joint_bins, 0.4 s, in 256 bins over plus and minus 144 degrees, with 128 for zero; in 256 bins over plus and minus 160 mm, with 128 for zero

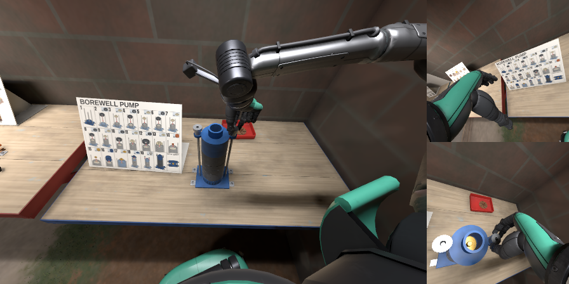R joints 133 53 -116 132 79 -100 125, 410 -209 1032, 1 2 -100, 61 -79 -1, 19, tips 16 29 124, 24 63 126, 5 63 125, -10 43 56, -22 42 51. L joints 91 62 -38 120 79 -110 47, 425 247 1210, 0 0 -100, -100 0 0, 96, tips 15 12 123, 21 -106 124, 4 -106 125, -13 -107 122, -28 -104 102. Torso joints 254. Base. Head -20 40. Camera 128 -29 1308, 64 -26 -72, -34 -94 4

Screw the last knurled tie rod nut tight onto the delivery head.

131 114 120 111 153 124 161 10 127 128 127 128 128 128 128 128 128 128 128 128 128 128 128 128 128 128 128 128 128 128 255 128 128 128 128 128 128 128 128 128 128 128 128 128 128 128 128 128 128 128 128 128
